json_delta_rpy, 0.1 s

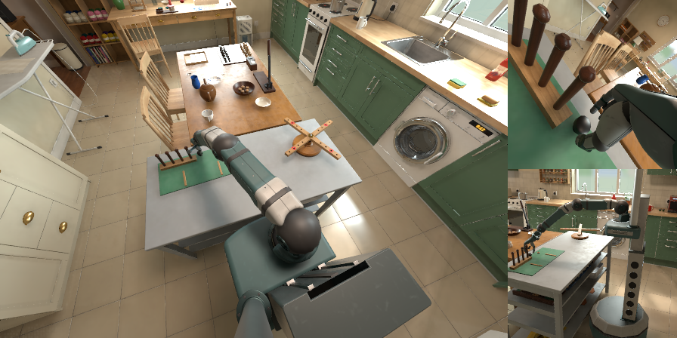R 782 211 55, 0 0 -100, 97 26 0, 32, tips 15 14 124, 15 79 126, 6 44 74. Base. Head -22 57. Camera 5 147 907, 50 -21 -84, -38 -93 0

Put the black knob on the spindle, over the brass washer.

{"arm": {"position": {"x": 0.2, "y": -0.7, "z": -3.5}}}
